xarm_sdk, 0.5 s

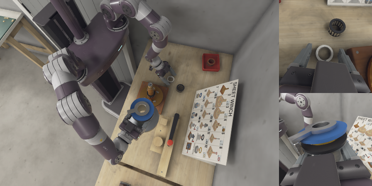R 465 -176 319, 2 100 -7, 100 -2 1, 74. L 440 178 21, 70 -2 -71, -2 -100 0, 77. Base. Camera 619 -305 1033, -28 26 -92, 84 54 -11
right.set_servo_cartesian([464.9, -175.7, 319.4, 174.2, -85.7, 94.5])
right.set_gripper_position(669)
left.set_servo_cartesian([439.7, 178.4, 20.6, 179.8, -44.6, -1.1])
left.set_gripper_position(697)
base.move(0.0, 0.0, 0.0)

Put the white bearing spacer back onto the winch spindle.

right.set_servo_cartesian([464.3, -175.6, 322.2, 173.5, -86.0, 95.2])
right.set_gripper_position(586)
left.set_servo_cartesian([439.0, 179.4, 27.8, 180.0, -44.5, -1.2])
left.set_gripper_position(344)
base.move(0.1, 0.0, 0.0)
